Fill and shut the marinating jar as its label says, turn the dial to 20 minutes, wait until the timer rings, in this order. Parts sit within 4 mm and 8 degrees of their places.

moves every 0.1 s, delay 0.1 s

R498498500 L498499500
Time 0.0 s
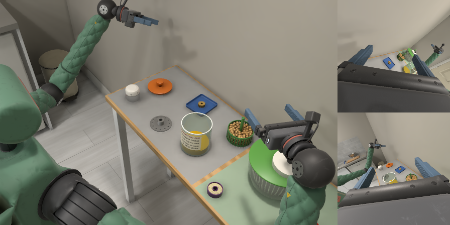C543 R566653416476508597597507523110e555763318 L484673572595515471480457412110e355759555

B495502500
B483506500
L497497498 B468510500
B456514500
B449517500
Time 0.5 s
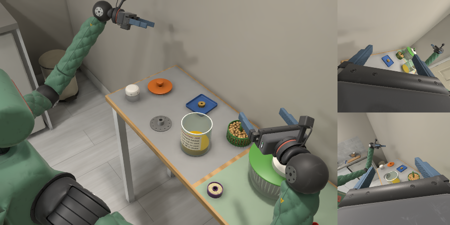C543 R559653411476508597597508524110e550763314 L477674567595515471480456412110e350759551

B450517500
B459514500
R505503504 B472509500
hold
hold
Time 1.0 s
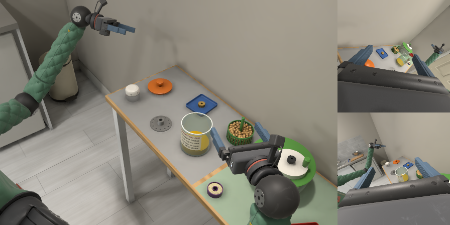C543 R541653397476508597597507523110e531763301 L459673554595515472480457412110e332759537

hold
hold
hold
hold
hold
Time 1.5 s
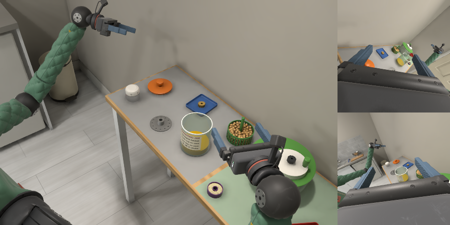C543 R542653397476508597597507523110e531763300 L460673554595515471480457412110e331759537

hold
L504500496501500501460
L509501491502500501460
L519504483503501503460
L528507478504502504460
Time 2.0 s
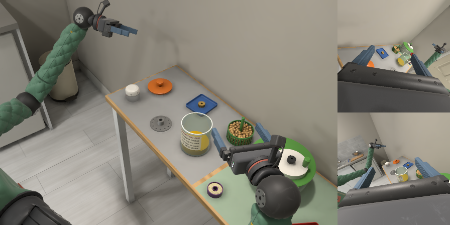C543 R542653397476508597597508523110e531763300 L463674552594516472481458411089e332758537

R498498499 L537509472506502505468
L540510470506501506500e531491499
L542511468507501507500e534489498
L541511468507501507500
L542511467506501507500
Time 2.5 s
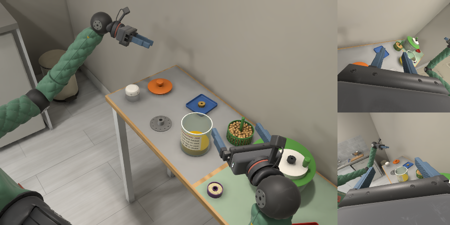C543 R542653397476508597597508523110e531763300 L486681536591531472482466407046e348752537

L541510468506501506500
L542511468506501507500
L541511469506501507500e539485493
L542510469507500507500e540485491
L542511468507500507500
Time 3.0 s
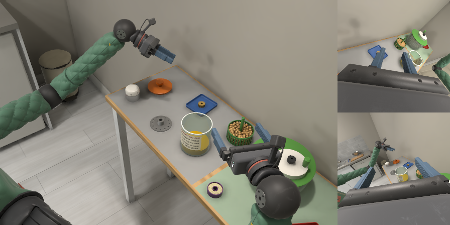C543 R542653397476508597597508523110e531763300 L506687521586544474484473405046e362745535

L541510469506500507500
L541511469506500507500
L542510468506500507500
L541510469506500507500
L542511468506500507500e545480479
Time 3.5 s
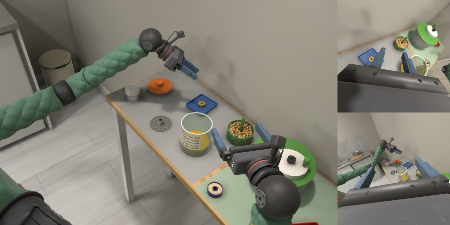C543 R542653397476508597597508523110e531763300 L529693505579557479487482402046e381736530

L541510469506499507500e546480476
L540510470506499507500e545480474
L541511469506499508500
L542512469506499508500
L540512470506499507500
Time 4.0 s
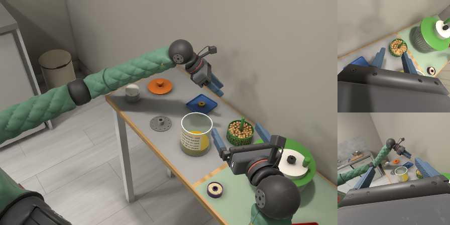C543 R542653397476508597597508523110e531763300 L551700489571569486489491401046e402724519

L538513471506499507500
L534514474505498506500
L527513479504498505500
L519512485503499503500
L511509491502500502500
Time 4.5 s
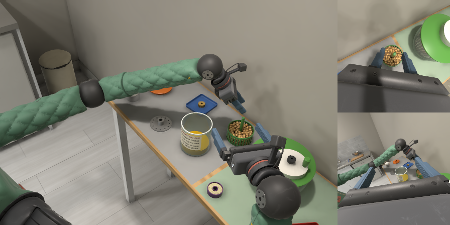C543 R542653397476508597597508523110e531762300 L569708476562578494492499400046e419714504

L505507495
hold
L499501499
hold
hold
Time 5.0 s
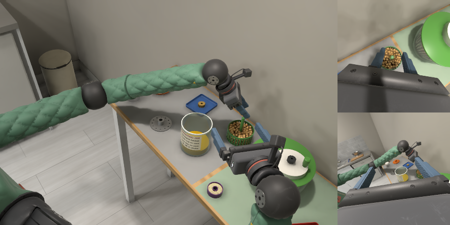C543 R542653397476508597597507523110e531762300 L572711474561579495492500400046e422713501

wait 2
L498497500
L497496500
L497496499
L497497499
hold
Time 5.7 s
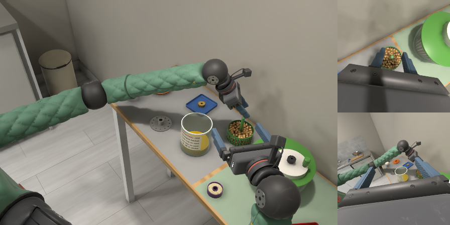C543 R542653397476508597597508523110e531762300 L572710474561579495492500400046e422713501

hold
L498502500e507506492
L498507500
L498515499501499500500
L497520500
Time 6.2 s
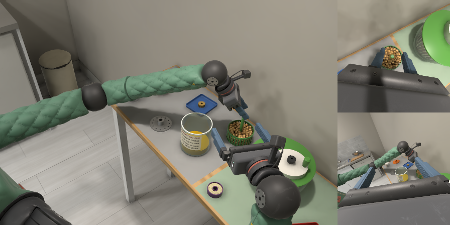C543 R542653397476508597597508523110e531762300 L571713474561579495492500400046e422715501

L497522499
L498518501
L498512500
L498507500
hold
